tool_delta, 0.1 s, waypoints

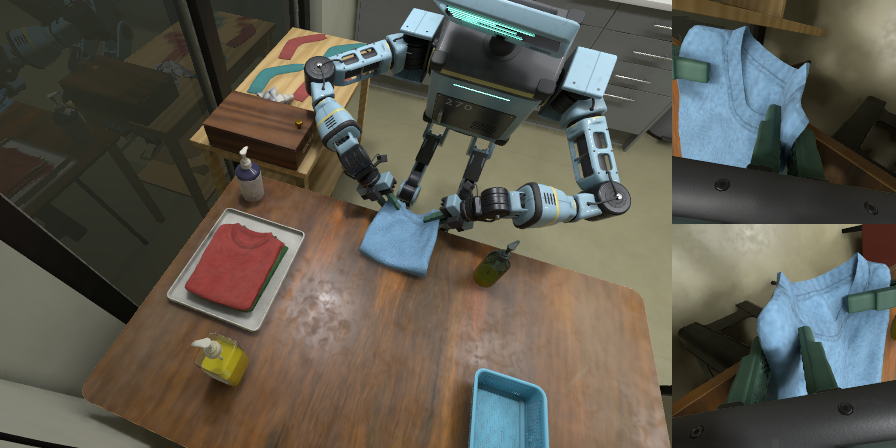R 213 844 655, 63 75 -23, 70 -67 -25, 26. L 325 851 608, -64 73 22, 69 68 -25, 8. Base. Camera 871, 3 82 57, 100 -4 0

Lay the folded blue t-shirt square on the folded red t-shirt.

R500497499500500500490 L500501501499500500497 B501500500
